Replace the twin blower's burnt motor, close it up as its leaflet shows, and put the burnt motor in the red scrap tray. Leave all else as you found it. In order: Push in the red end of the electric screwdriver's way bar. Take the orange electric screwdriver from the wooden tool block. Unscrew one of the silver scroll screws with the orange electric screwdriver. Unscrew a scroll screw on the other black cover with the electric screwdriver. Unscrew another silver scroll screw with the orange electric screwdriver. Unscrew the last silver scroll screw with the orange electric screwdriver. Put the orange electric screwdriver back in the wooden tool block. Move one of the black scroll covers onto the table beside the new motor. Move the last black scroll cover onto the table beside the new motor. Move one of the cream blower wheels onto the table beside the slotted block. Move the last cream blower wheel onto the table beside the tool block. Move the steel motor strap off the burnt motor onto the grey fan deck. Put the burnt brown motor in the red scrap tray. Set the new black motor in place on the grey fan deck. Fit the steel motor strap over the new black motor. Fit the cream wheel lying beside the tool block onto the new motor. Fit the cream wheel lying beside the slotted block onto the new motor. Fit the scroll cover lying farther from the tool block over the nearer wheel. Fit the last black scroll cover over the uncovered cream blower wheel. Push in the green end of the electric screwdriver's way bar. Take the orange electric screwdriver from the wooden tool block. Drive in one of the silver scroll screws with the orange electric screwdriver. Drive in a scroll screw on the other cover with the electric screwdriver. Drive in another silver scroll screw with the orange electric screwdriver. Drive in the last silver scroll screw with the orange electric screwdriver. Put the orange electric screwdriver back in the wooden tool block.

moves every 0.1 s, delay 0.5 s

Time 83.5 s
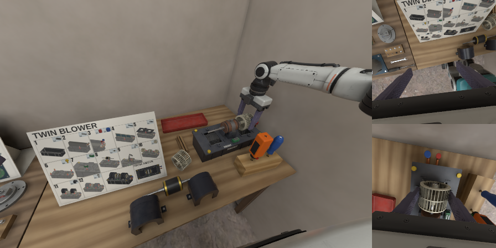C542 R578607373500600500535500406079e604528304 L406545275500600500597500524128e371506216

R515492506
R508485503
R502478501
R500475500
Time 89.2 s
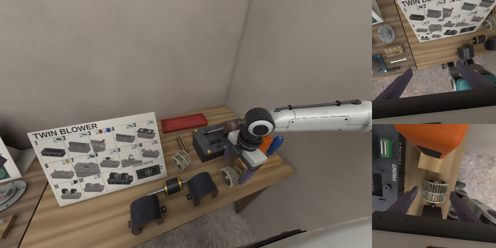C542 R549618315500600500535500406094e618531291 L406545275500600500597500524128e370506216

R506485547500500500486e484492514
R506488548
R506489548500500500486
R506489548
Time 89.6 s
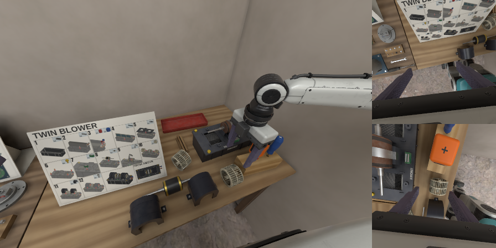C541 R550598322500600500535500406077e618524290 L406545275500600500597500524128e371506216

R505489547501500499493
R504496538
R503504527
R503509515
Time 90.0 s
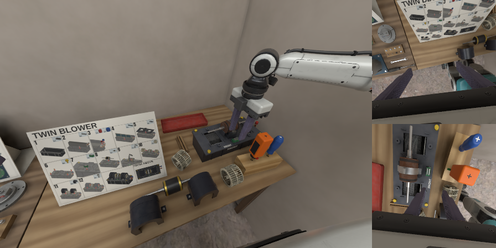C542 R552590342499600499535500406048e612520296 L406545275500600500597500524128e371506216

R502509506
R500506501
hold
hold
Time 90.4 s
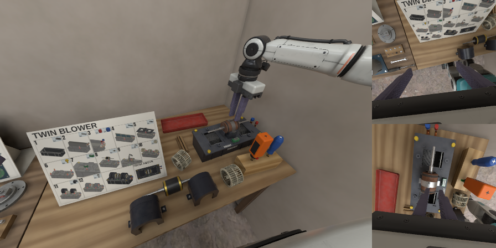C542 R555586361500600498535499406026e602519303 L406545275500600500597500524128e371506216

hold
R500505500e501497498
R500511500e501500499
R499513500
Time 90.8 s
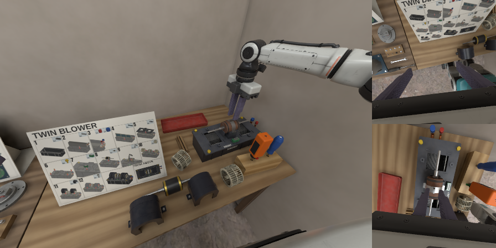C542 R556589365500600499535499406026e600521305 L406545275500600500597500524128e371506216

R500512500
R500507500
hold
hold
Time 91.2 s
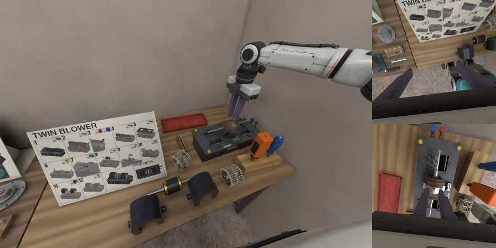C542 R556591365500600500535500406026e600520305 L406545275500600500597500524128e371506216

R500500500500500501473
hold
hold
hold
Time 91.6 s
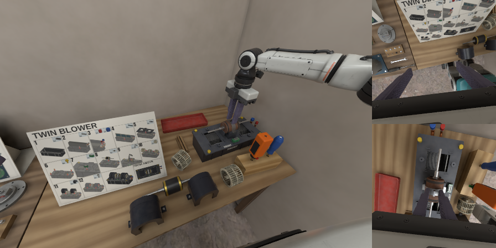C542 R555595365500600500535500406026e600522305 L406545275500600500597500524128e371506216

hold
hold
R500500500
hold
hold
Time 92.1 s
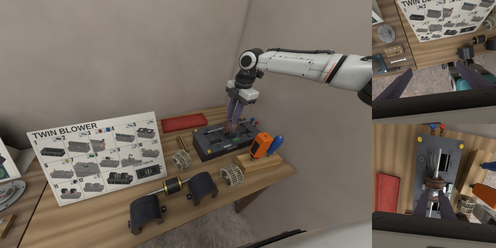C542 R555595365499600500535500406026e600522305 L406545275500600500597500524128e370506216

R500497500
R500493500
R500486500
R499478500501500500500
R499473499
R500473500
R501477501
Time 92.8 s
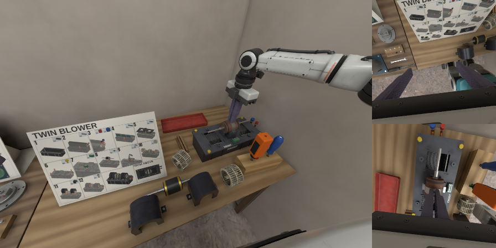C542 R555595365499600500535500406005e601522305 L406545275500600500597500524128e371506216

R500485500
R500493499
R500498500
hold
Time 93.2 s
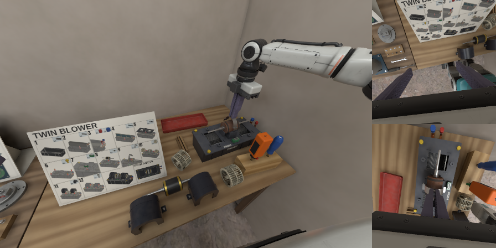C541 R555587365499600501535501406005e601520305 L406545275500600500597500524128e371506216

hold
R506501502
R514500505
R526500510e505499497
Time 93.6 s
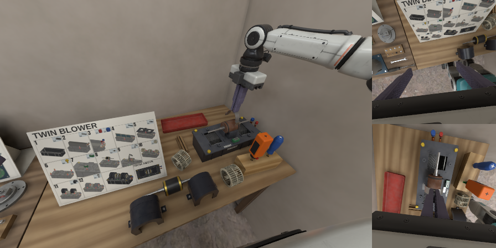C541 R555579365500600500535500406005e600517304 L406545275500600500597500524128e371506216

R537500514
R545500517
R549501519
R547503519
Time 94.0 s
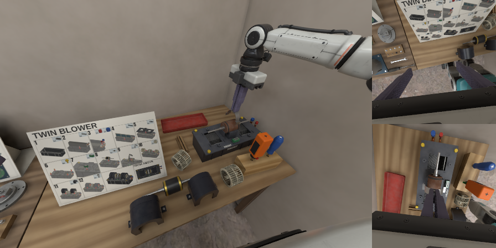C542 R556580365500600500535500406005e600518304 L406545275500600500597500524128e371506216

R542508517
R529518512
R515527506e500508503
R505531503
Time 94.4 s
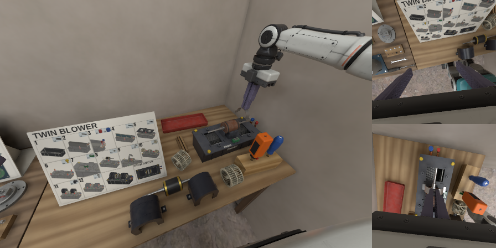C541 R572580371499600500535500406005e603519303 L406545275500600500597500524128e371506216

R500532501
R499529500
R500523500
R500516500
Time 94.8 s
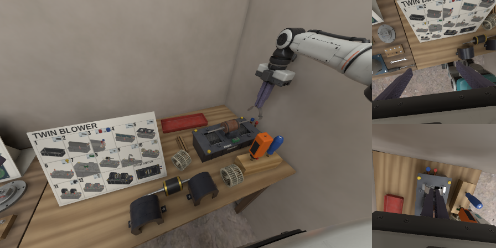C542 R589584378499600500535500406005e602522304 L406545275500600500597500524128e370506216

R500511500500500500517
R500506500
hold
hold
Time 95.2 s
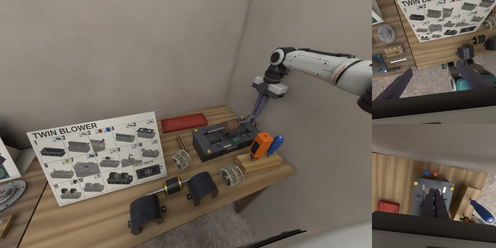C542 R591598378500600500535500406005e603527304 L406545275500600500597500524128e371506216

hold
hold
hold
hold
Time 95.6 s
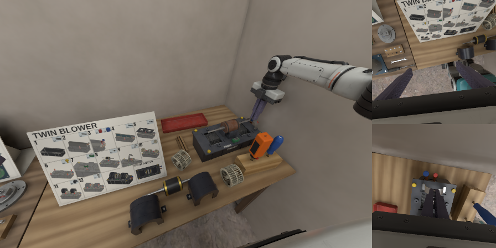C541 R591603378500600500535500406005e603529304 L406545275500600500597500524128e371506216

R500495500
R499489500500500500503
R496482498
R491476496500500500515
R481476492e501485497
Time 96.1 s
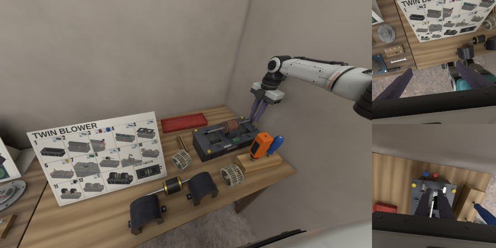C542 R591603378500600500535500406022e603529304 L406545275500600500597500524128e371506216

R469479488500500500515
R461486485
R456493483499500500516
R454497483
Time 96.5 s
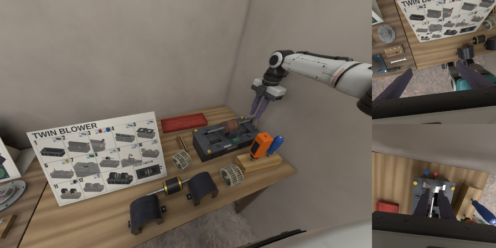C542 R589597378500600500535500406034e603528304 L406545275500600500597500524128e371506216

R456498483500500500507
R465503486e493496504
R476508490e495499503
R487511495499500501500e497502502
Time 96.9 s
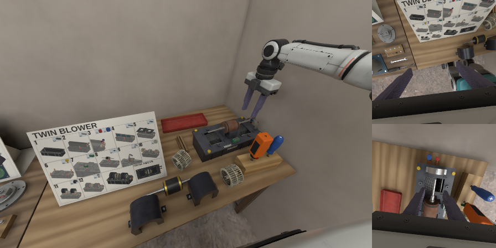C541 R575589372500600501535501406062e604522302 L406545275500600500597500524128e371506216

R495510498
R499506500
hold
hold
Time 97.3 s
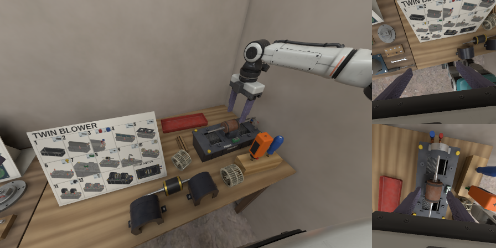C541 R558590366501600501535500406075e601521304 L406545275500600500597500524128e371506216

hold
R500504500
R500511500
R501519500
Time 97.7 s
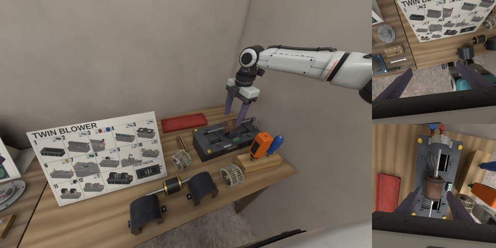C542 R556593365500600500535500406075e600522305 L406545275500600500597500524128e371506216

R501524500
R500521500
R500514499
R500506500
R501502500
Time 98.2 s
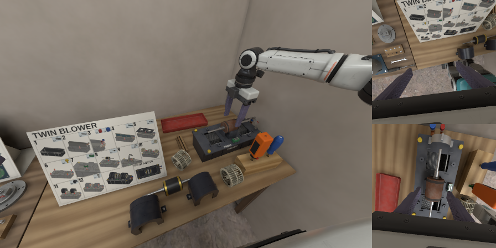C541 R555595365500600500535500406075e600523305 L406545275500600500597500524128e371506216

hold
R500500500500500500460
R500500500500500500460
R500500500500500500460
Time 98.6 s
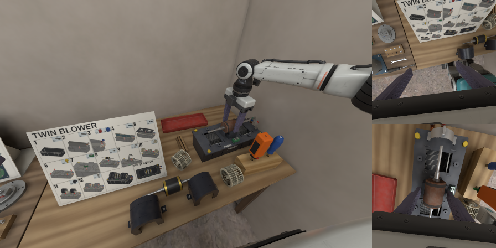C542 R556604365500600500535500406075e601526306 L406545275500600500597500524128e371506216

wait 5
R500500500500500500460
R500500500500500500490
R500499500500500500490
R500496500500500500490
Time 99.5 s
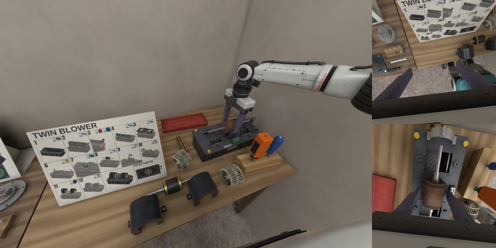C542 R556604365500600500535500406075e601526306 L406545275500600500597500524128e371506216

R500492500
R499486500
R499482500
R499476500e500489498
R500473500e500489498
R499478500e499492499
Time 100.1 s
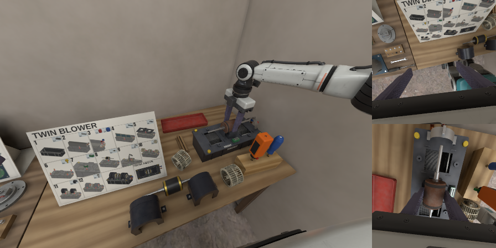C542 R556604365500600500535500406057e601526305 L406545275500600500597500524128e371506216

R500486500e499494499
R500492500
hold
hold
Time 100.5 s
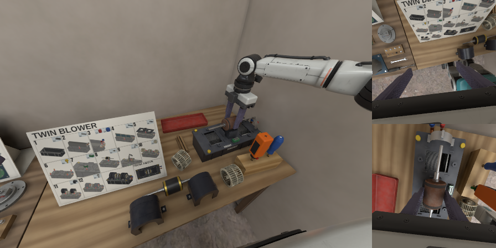C542 R556598365500600500535500406057e601524305 L406545275500600500597500524128e370506215

hold
hold
R503497501
R508497504
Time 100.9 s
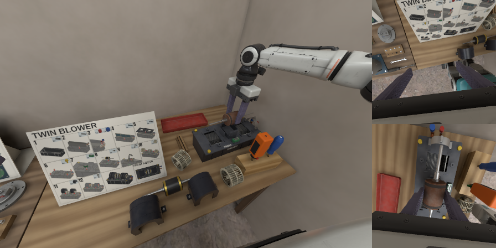C542 R556592365500600500535500406057e601521304 L406545275500600500597500524128e371506216

R515497507
R519498509
R516497508
R511497505
R505497502
hold
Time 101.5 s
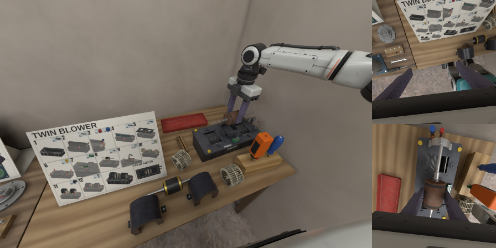C542 R557592366500600500535500406057e601521304 L406545275500600500597500524128e371506216

hold
hold
R499497500
hold
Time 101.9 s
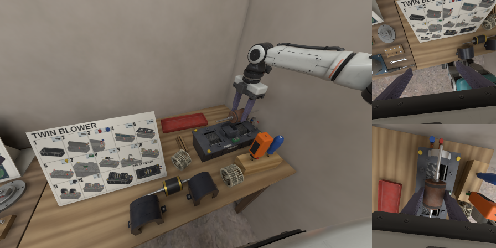C542 R564592369500600500535500406057e602522304 L406544275500600500597500524128e370506215

hold
R499497499
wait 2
B500500501
B501500509
B502500523
R498496500 L499500499 B502500539
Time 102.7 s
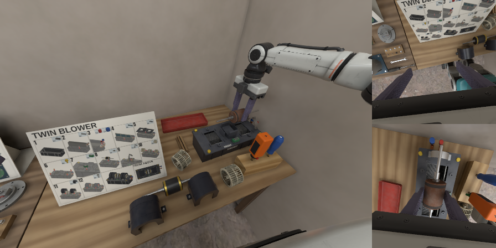C542 R564592369500600500535500406057e602522304 L406545275500600500597500524128e370506215

R497496500 B502500552
L498500498 B503500561
R499497500 B504500566
B504500568
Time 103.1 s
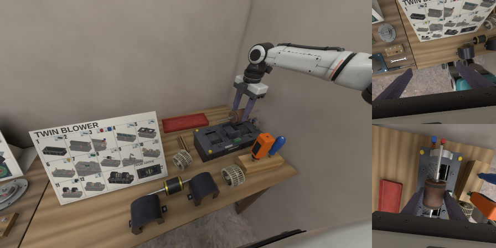C542 R564592369500600500535500406057e602522303 L406544275500600500597500524128e370506217

L500500499 B503501565
B503501558
B503500548
L501500500 B502500534
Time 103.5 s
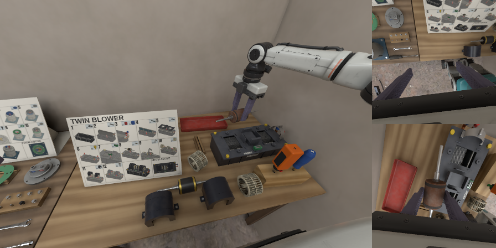C542 R564591369500600500535500406057e604522301 L406544275500600500597500524128e370506219

R502498499 B501500518
hold
R502497499 L501500500
hold
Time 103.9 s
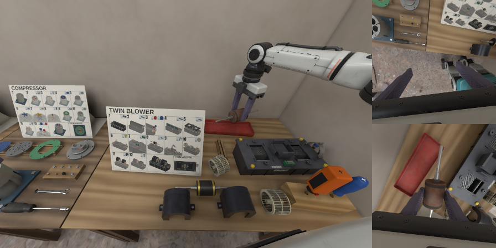C542 R564591370500600500535500406057e603522303 L406545275500600500597500524128e371506218

L499500500
hold
hold
hold
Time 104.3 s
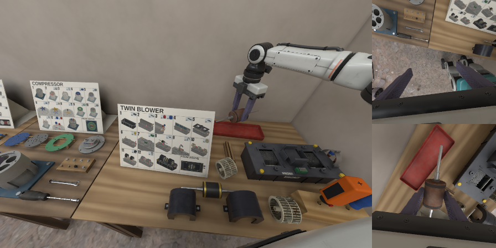C542 R564592369500600500535500406057e601522304 L406545275500600500597500524128e370506215

R502501503501502500500
R505506506502505500500
R509514512502510500500
R512520517503513500500
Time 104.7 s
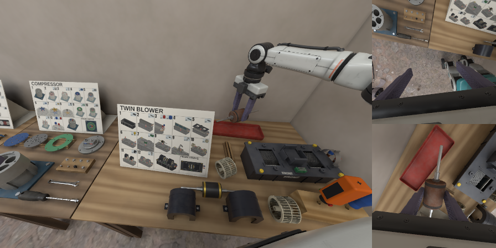C542 R564592369500600500535500406057e602522304 L406545275500600500597500524128e371506216

R514524520504515500500
R515525521505516500500
R516525521505517500500
R515525521505516500500
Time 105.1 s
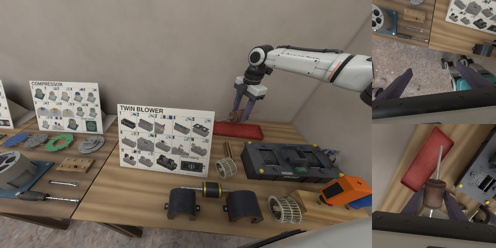C542 R566594371500600502530501405057e602523304 L406545275500600500597500524128e370506216

R514524521505515500500
R512522518505513500500e491509506
R508516511503509500500
R503510504
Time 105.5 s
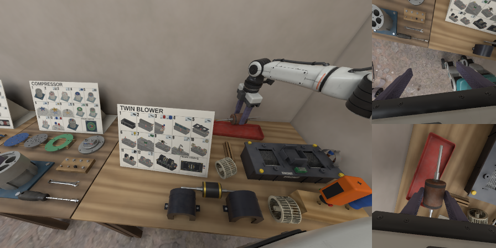C542 R573607380501600507506507400057e600529306 L406545275500600500597500524128e370506215

R500503501
hold
hold
hold
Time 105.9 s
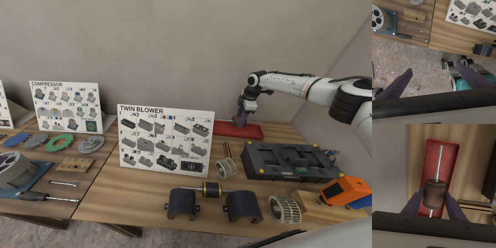C542 R579619389503599513485513402057e596535309 L406545275500600500597500524128e370506215

hold
hold
hold
hold
R501500500501501500500
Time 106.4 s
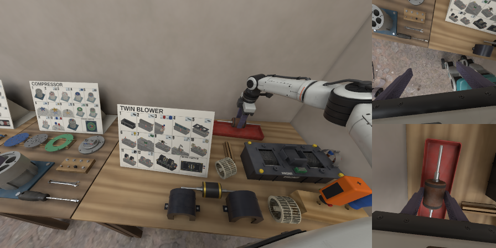C542 R579621389503599513484513402057e595536309 L406545275500600500597500524128e370506215

R501505500
R501512499500500501500
R500515500
R500515500
R500511500
R500507499
R500506500501500500510
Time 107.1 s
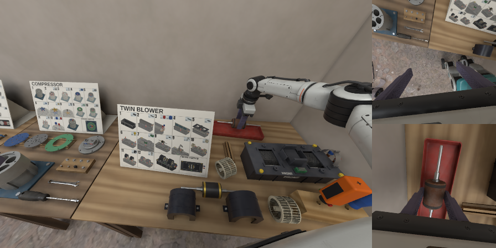C542 R579623389503599514483514403057e595537309 L406545275500600500597500524128e370506216

R500503500
hold
R500501499
hold
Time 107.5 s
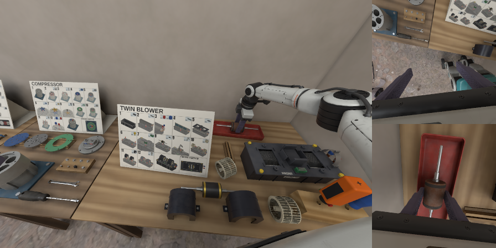C542 R580631389502599513483513402057e594541310 L406545275500600500597500524128e370506215

hold
hold
hold
hold
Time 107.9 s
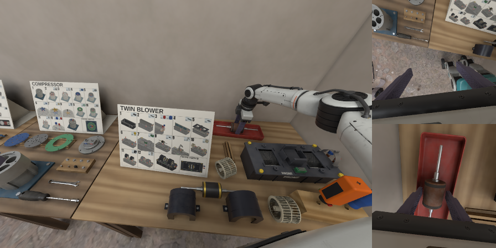C542 R580632390502599514483514403067e594542310 L406545275500600500597500524128e370506216

hold
R500501499
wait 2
R500497499
R500491499
R498481498
R494473496
R486469490e509480496
